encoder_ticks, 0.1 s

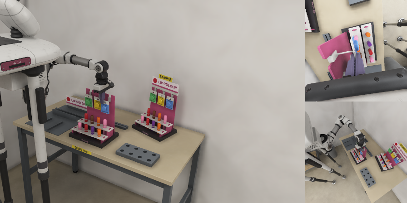R joints -38 107 81 125 73 87 1, 589 -178 259, 5 -1 -100, -100 -1 -5, 1. Torso joints 678. Base. Camera -721 -1113 948, 84 38 -39, 44 -89 8
1619,3270,2970,3466,2883,3037,2064,1,678,0,0,2048

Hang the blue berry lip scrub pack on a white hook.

1626,3266,2980,3441,2892,3038,2085,0,678,0,0,2048
